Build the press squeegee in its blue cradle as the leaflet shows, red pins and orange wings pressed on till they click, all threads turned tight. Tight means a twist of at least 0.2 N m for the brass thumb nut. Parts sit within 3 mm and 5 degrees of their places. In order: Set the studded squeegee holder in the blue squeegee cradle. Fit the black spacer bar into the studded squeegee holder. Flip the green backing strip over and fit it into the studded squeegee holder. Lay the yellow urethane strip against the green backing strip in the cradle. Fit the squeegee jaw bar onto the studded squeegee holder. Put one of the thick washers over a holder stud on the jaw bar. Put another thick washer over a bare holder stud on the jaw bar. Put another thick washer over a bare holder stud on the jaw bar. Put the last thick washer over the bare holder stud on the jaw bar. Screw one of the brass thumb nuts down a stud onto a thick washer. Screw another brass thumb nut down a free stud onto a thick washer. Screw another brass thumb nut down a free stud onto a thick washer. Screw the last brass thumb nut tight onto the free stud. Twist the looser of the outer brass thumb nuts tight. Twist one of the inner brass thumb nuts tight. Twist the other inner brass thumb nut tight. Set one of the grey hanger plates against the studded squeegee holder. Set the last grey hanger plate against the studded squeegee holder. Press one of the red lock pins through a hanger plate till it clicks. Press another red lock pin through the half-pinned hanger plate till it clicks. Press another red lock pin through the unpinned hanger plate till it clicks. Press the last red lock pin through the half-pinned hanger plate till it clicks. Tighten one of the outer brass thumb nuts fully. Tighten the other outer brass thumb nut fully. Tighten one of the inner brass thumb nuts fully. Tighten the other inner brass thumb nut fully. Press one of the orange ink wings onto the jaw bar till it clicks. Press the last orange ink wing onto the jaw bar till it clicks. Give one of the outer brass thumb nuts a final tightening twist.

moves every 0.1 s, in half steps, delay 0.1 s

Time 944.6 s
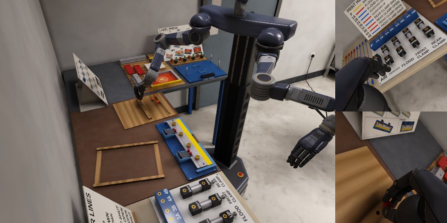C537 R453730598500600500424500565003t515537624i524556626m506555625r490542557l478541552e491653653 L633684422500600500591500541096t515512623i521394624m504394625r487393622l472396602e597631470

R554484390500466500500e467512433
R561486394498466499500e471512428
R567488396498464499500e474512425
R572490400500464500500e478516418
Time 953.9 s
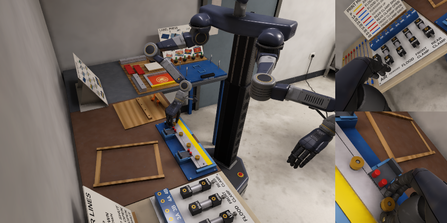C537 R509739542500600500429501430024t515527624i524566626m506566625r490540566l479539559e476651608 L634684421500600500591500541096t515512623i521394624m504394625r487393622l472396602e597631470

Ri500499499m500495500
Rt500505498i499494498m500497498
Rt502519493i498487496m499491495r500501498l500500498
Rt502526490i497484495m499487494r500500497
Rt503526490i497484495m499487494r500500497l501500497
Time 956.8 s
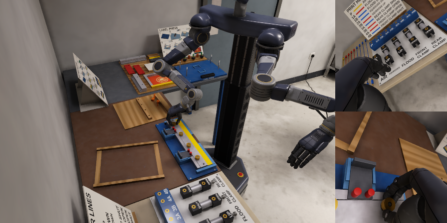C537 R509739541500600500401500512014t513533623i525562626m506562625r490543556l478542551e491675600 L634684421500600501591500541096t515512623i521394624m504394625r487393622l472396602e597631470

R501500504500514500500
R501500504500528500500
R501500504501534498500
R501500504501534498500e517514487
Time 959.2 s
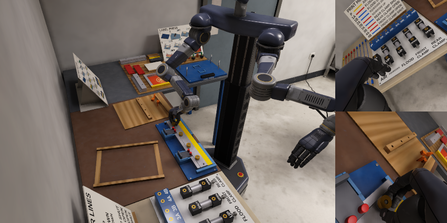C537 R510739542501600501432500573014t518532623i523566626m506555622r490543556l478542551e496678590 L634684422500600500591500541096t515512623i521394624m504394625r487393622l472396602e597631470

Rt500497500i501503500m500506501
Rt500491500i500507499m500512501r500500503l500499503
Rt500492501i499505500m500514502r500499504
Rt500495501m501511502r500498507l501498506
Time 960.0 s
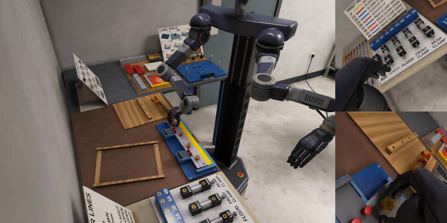C537 R509738541501600500432500573036t515521625i524573626m506573625r490541563l478540556e496677590 L634684421500600500591500542096t515512623i521394624m504394625r487393622l472396602e597631470

Rr500500502
Rr500500502l500500502
R499496502r500499501
R499482502l501500501e481474487
R501470503500496500500t500501500i500499500l501500501e469456480
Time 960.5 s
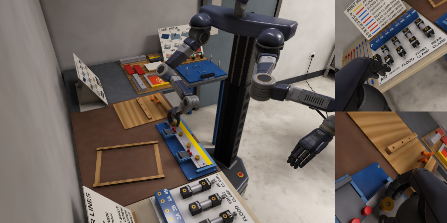C537 R509738541501600500432500573035t515522625i524572626m506572625r490540566l478539559e496677590 L634684421500600500591500541096t515512623i521394624m504394625r487393622l472396602e597631470

R499476504500482500500m500499500e473462486
R501488504500466500500e480474497
R501494504500452500500e480474503
R501496503500442500500
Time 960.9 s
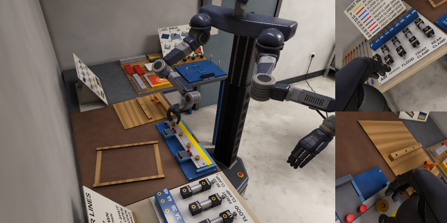C537 R509734541500600500420500559034t515522625i524571626m506571625r490540566l479539560e490670587 L634684421500600501591500541096t515512623i521394624m504394625r487393622l472396602e597631470

R499498504500440500500
R499498504500440500500e473462510
R501498503500438500500
R501498503500438500500e471452511
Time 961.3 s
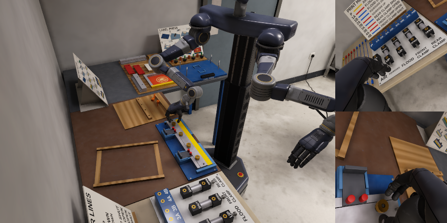C537 R509733541500600501401500517033t515522625i524571626m506571625r490540566l479539560e485663589 L634684421500600500591500541096t515512623i521394624m504394625r487393622l472396602e597631470

R499498504498438499500
R499496502498438499500e473446516
R501496503500440500500
R501498504500440500500e479444516
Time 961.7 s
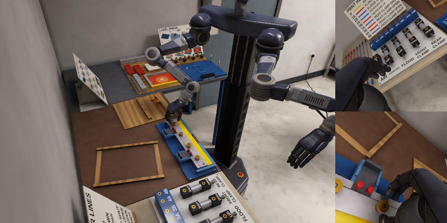C537 R509733541500600500405500469033t515522625i524571626m506571625r490540566l479539560e479652592 L634684421500600500591500541096t515512623i521394624m504394625r487393622l472396602e597631470

R501498504498444499500
R501500504498452499500e485464529
R501502503500464500500e492492535
R499502502500476500500e495506538
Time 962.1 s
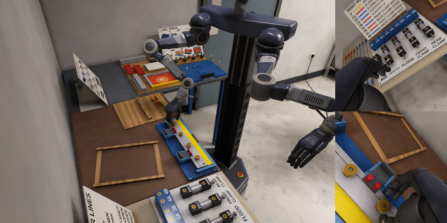C537 R509733542500600500422500437033t515522625i524571626m506571625r490540566l479539560e475642597 L634684421500600500591500541096t515512623i521394624m504394625r487393622l472396602e597631470

R499502502498488499500
hold
hold
hold
hold
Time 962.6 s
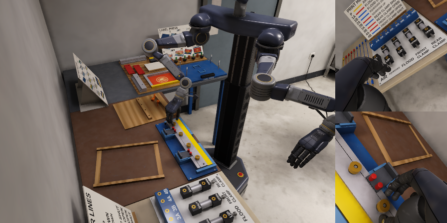C537 R509733542500600500430500429033t515522625i524571626m506571625r490540566l479539560e474642602 L634684421500600500591500541096t515512623i521394624m504394625r487393622l472396602e597631470

R499510502
R499520502
R497522501
R497520501e506522508
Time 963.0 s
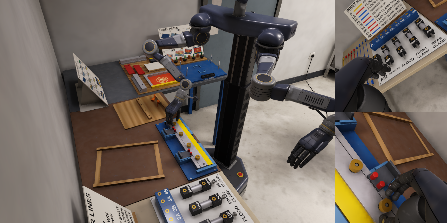C537 R509736542500600500430500429033t515522625i524571626m506571625r490540566l479539560e475644602 L634684421500600500591500541096t515512623i521394624m504394625r487393622l472396602e597631470

R499512502e505520510
hold
hold
Rt500505500i500495500m500497501
Ri500494500m500496501
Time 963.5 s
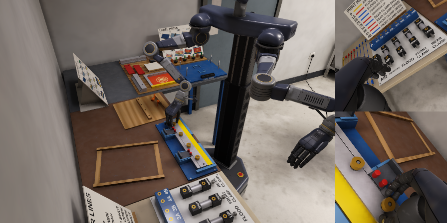C537 R509739541500600500429500429033t515522625i524571626m506571625r490540566l479539560e475647604 L634684421500600500591500541096t515512623i521394624m504394625r487393622l472396602e597631470

Rt500505500i500494500m500495500
Rt499505500i500494500m500494500
Rt499505500i500494500m500494500
Rt500505500i500499500m500495500
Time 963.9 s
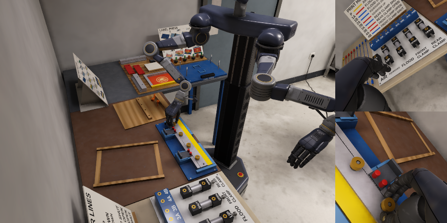C537 R509738541500600500429500429022t515528625i524565626m506566626r490540566l479539560e475647603 L634684421500600500591500541096t515512623i521394624m504394625r487393622l472396602e597631470

Rt501507498i499495498m500496498
R501500504t502521492i498488496m500491495r500501498l500500498
Rt504532486i497482493m500485492r500500497
Rl501500497
R499498502500504500500t503531486i497481493m499484492r500500497
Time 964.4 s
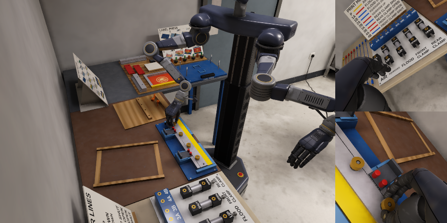C537 R509739541500600500430500429016t516532624i524563626m506563625r490540564l479539558e475647604 L634684421500600500591500541096t515512623i521394624m504394625r487393622l472396602e597631470

R499498502500516500500t502531486m499483492r500500497l501500498
R499498502500528500500t502532485l500500498
R501498503500536500500t503533485m499483492r500500497l500500498e513534488
R501498503500538500500t504534484m498482492l500500498
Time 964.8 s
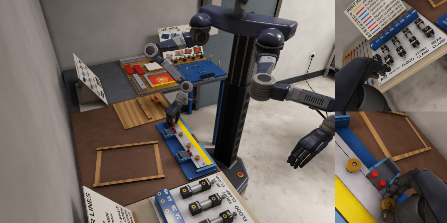C537 R508739541500600500422500438015t515532624i525561625m507563625r491540561l479540556e477651603 L634684421500600500591500542096t515512623i521394624m504394625r487393622l472396602e597631470

R501498503500536500500t506535484r499500497l500501498
R501498504502536501500t508535483m498480490r499501498l500501498
R499498504500536500500
R501498504500534500500t511535483r500501499l500501498e517528487
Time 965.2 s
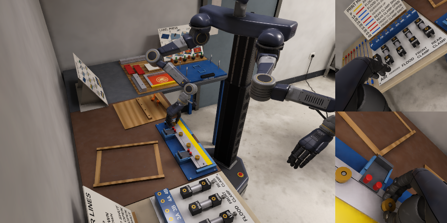C537 R509739541500600500409500458015t511532624i525559625m507564626r490540558l479540553e480659601 L634684421500600501591500541096t515512623i521394624m504394625r487393622l472396602e597631470

R501498504500522500500
Rt514534484i495484493r500501499
hold
Rt516534483i495484493r500501499
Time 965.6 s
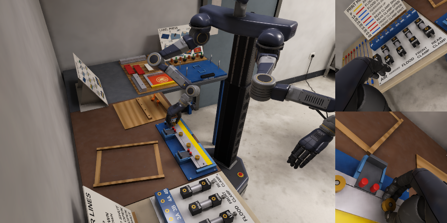C537 R509739541500600500403500477013t509533623i526559625m507564625r490541557l478541551e483663599 L634684421500600500591500542096t515512623i521394624m504394625r487393622l472396602e597631470

R498498506500502500500
R498498506500510500500
R499498504500518500500t516534483i495483493m498479490r500501499
R499498504500522500500
R499498504500520500500t517535483m497478489
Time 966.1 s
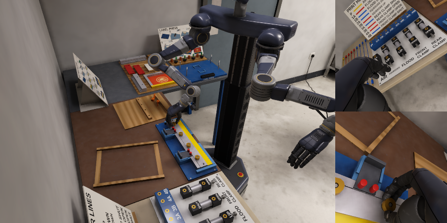C537 R509739541500600500401500484013t510533623i526559625m508564625r490542556l478541551e484665599 L634684421500600501591500542096t515512623i521394624m504394625r487393622l472396602e597631470

R499498504500512500500
Rt519535482m495477488
hold
hold
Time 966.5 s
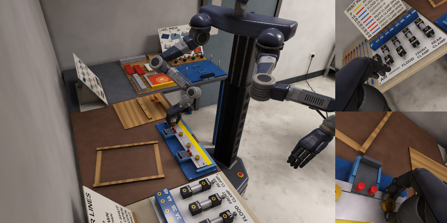C537 R509739541500600500400500492013t510533623i527558625m510564625r490543556l478541551e485668599 L634684421500600500591500541096t515512623i521394624m504394625r487393622l472396602e597631470

Rt511519494i496492497m496487495
Rt499500500i499500500m499500500
Rt500499500i500501500m500501500
Rt500498500i500503500m501502500
Rt501497500i500504500m501503500
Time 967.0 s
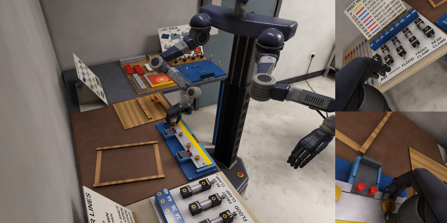C537 R509738541500600500400500493017t508531624i527560625m510566626r490543556l478541551e485667599 L634684421500600501591500541096t515512623i521394624m504394625r487393622l472396602e597631470

R501500504t503493500i500508500m499507500r500499502l500499501
Rt505490500i499511499m498507499r500498506l501497503
Rt504493500i497509500m497503499r500499504l500498505
Rt503497500i497504500r500499503
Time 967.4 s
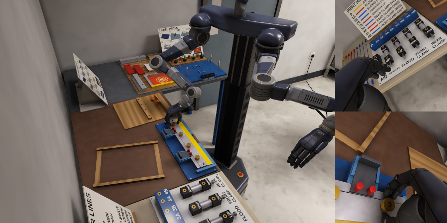C537 R509739541500600500400500493034t512523624i526570625m509573625r490541559l479539553e485668599 L634684421500600500591500541096t515512623i521394624m504394625r487393622l472396602e597631470

Rr500499505l500500502
Rm499499500l501500502
Rr500500504
Rl500500502
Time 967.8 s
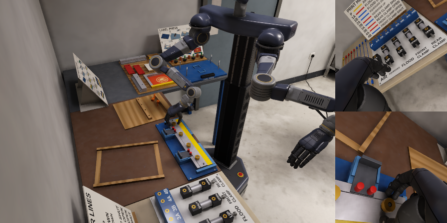C537 R509739541500600500400500493036t514521624i524572625m507572625r490540564l479539557e485668599 L634684421500600500591500541096t515512623i521394624m504394625r487393622l472396602e597631470

Rl500500502
Rr500500501
R501488503l500500502
R501472503
R507466487500492500500t501503500i500499500m500499500e493482485
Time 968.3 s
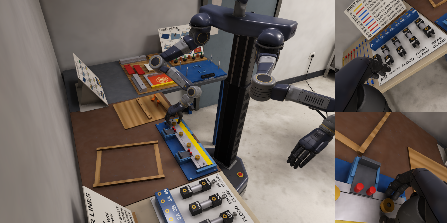C537 R509737541500600500400500493036t514521624i524572625m506572625r490540566l479539559e485667599 L634684421500600500591500541096t515512623i521394624m504394625r487393622l472396602e597631470

R519472460500478500500t502515497i499493499m500493498r500500498l501501498e496478463
R531480430500462500500t501505500i500498500m500498500r499500500l501500500e503478444
R540486410500452500500t502516496i499492498m500492497r500500498l500500498e507478432
R545488397500446500500t499492502i500503501m500504501r500500501l500500501e513474428
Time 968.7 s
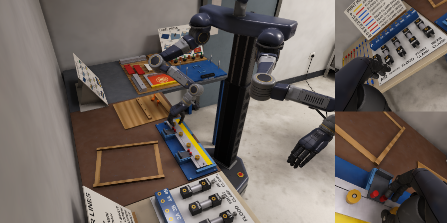C537 R514731530500600501404500473023t516530623i523568625m506568624r490540565l479539559e485663592 L634684422500600500591500541096t515512623i521394624m504394625r487393622l472396602e597631470

R548492390498442499500e516472431
R548494390498440499500e519472435
R550496390498440499500e522472438
R550496390498440499500e527474442
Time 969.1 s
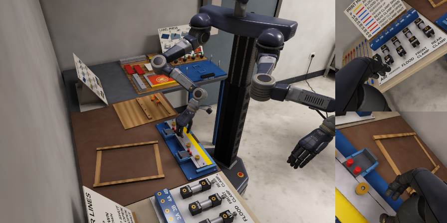C537 R524730505500600501425500434032t515523624i523570625m506571625r490540566l479539560e488658576 L634684421500600500591500541096t515512623i521394624m504394625r487393622l472396602e597631470

R548500390498440499500e530476445
R543502397498444499500e533480448
R539504410498452499500e535486455
R529510432496464499500e534498465
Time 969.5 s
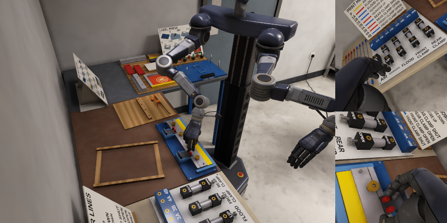C537 R534730484499600501455501411033t515523624i523571625m506571625r490540566l479539560e495652563 L634684421500600500591500541096t515512623i521394624m504394625r487393622l472396602e597631470

R517516457496476499500e524504479
R507514481498486499500
R501506496
hold
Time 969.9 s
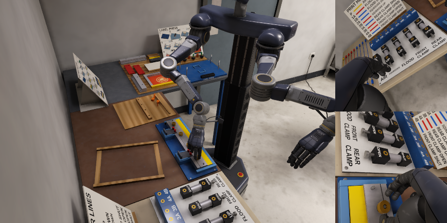C537 R538733473500600500475500403033t515523624i523571625m506571625r490540566l479539560e501652557 L634684421500600500591500541096t515512623i521394624m504394625r487393622l472396602e597631470

R499500504
hold
hold
hold
R499498504
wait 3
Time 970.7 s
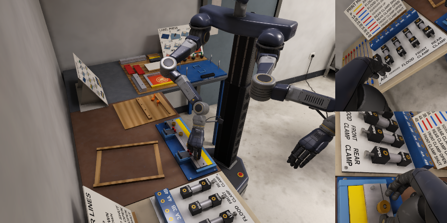C537 R538733473500600500475500403033t515523624i523571625m506571625r490540566l479539560e501652558 L634684421500600500591500541096t515512623i521394624m504394625r487393622l472396602e597631470

R499508504
R497518503
R497522503
R497520503
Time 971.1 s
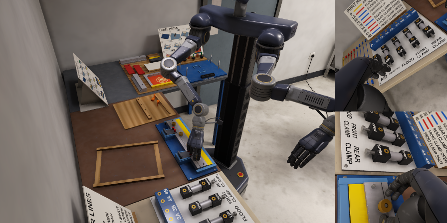C537 R538736473500600500475500403033t515523624i523571625m506571625r490540566l479539560e501653558 L634684421500600500591500541096t515512623i521394624m504394625r487393622l472396602e597631470

R499512504
hold
hold
Rt500505500i500496500m500497500
Rt500506500i500495500m500496500
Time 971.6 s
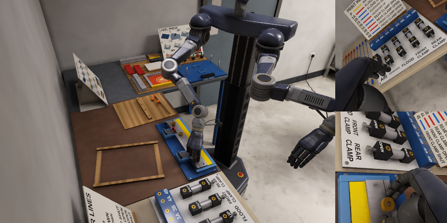C537 R537738473500600500475500403033t515523624i523571625m506571625r490540566l479539560e502655558 L634684421500600500591500541096t515512623i521394624m504394625r487393622l472396602e597631470

Ri500495500m500496500
Rt500505500i500495500m500496500
Rt500504500i500499500m500496500
Rt500504500m500496500
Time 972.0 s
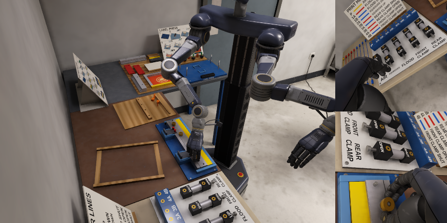C537 R538738473500600500475500403022t515529624i523566626m506567625r490540566l479539560e502655558 L634684421500600500591500541096t515512623i521394624m504394625r487393622l472396602e597631470

Rt500499500m500496501
Rm500496501
Rt501514496i499492498m500495498r500500499l500500499
Rt503527490i498485496m499489494r500500497l500500497
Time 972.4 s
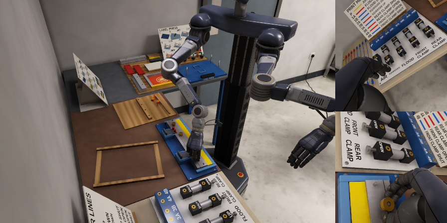C537 R537738473500600500474500403020t515529625i524566626m506563626r490540566l479539560e502655558 L634684421500600500591500541096t515512623i521394624m504394625r487393622l472396602e597631470

R501500504500502500500t503527489i498486495m499489493l501500497
R501498503500516500500t503527489i498485495m499489494r500500497
R501498503500530500500m500489495r500500497l501501498
R501498503500536500500t504527489l500500498e525504483
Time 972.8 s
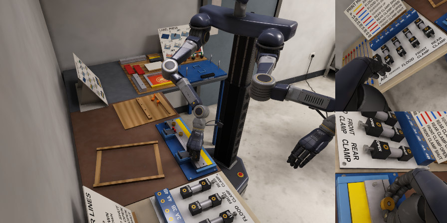C537 R538738473500600500470500405015t514533624i523565625m506562624r490540563l479539557e503656558 L634684421500600500591500541096t515512623i521394624m504394625r487393622l472396602e597631470

R499498502500536500500t506529488i498484494m500487494r500500497l500500498
R499498502500536500500t508532486i498483494m499485493r500500497l500500498
R499498504500538500500t511535483i497482493m499483492l500501498
R499498504500538500500r500501497l500501498
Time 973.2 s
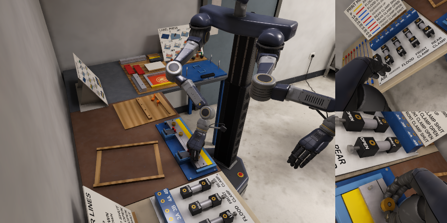C537 R538738473500600500442500418014t509534623i525562625m506563625r491540559l479540554e508657554 L634684421500600500591500542096t515512623i521394624m504394625r487393622l472396602e597631470

R499498504500534500500t514535483l500501498
R498498506499522502500
Rt517535483m498482491r499501499l500501499
hold
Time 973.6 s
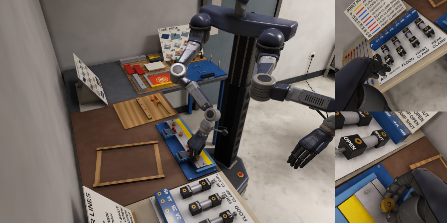C537 R538739473500600500427499432012t508535623i525562625m507562625r491541557l478541552e514659552 L634684421500600500591500541096t515512623i521394624m504394625r487393622l472396602e597631470

hold
Rt517534483i496481493m499486493r500502499
hold
R502496501
R503496499
Rt517534483i495479492m499487494
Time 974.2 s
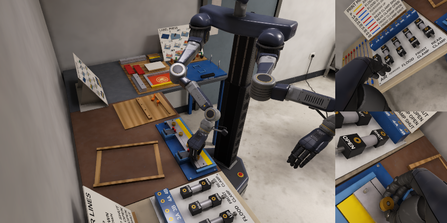C537 R537739473500600500427500432012t510535623i526563625m506560624r490543556l478542551e514659552 L634684421500600500591500541096t515512623i521394624m504394625r487393622l472396602e597631470

hold
Rt518535482i495479491
hold
R503496499501506498500
R503496499501514498500t519535481e517494487
R503496499500520500500
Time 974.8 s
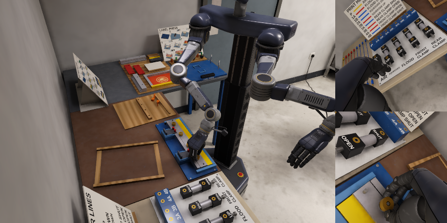C537 R537738473500600500425500434011t510535623i526562625m506559624r490543556l478542551e515659552 L634684421500600500591500541096t515512623i521394624m504394625r487393622l472396602e597631470

R504496499500522500500
R504496499500516500500t520536481i494478491m499489495
R503496499498508499500
hold
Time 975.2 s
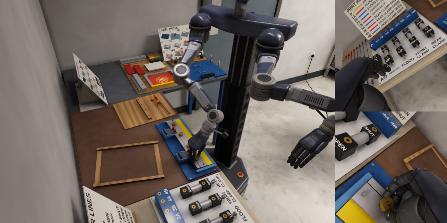C537 R538738473500600501418500443011t510535623i526563625m506559624r490543556l478542551e518659550 L634684421500600500591500541096t515512623i521394624m504394625r487393622l472396602e597631470

Ri494477490
hold
R501498503500500500500i492476489m500490496
R502498501i490476488m500492496
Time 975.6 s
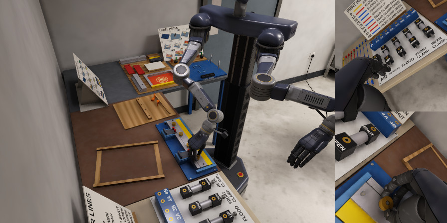C537 R537738473500600500417500444009t511536623i530562625m505557623r490543556l478542551e518659550 L634684422500600500591500541096t515512623i521394624m504394625r487393622l472396602e597631470

hold
Rt517535481i498475490m500498499
Rt514534481i492474488m500497498
hold
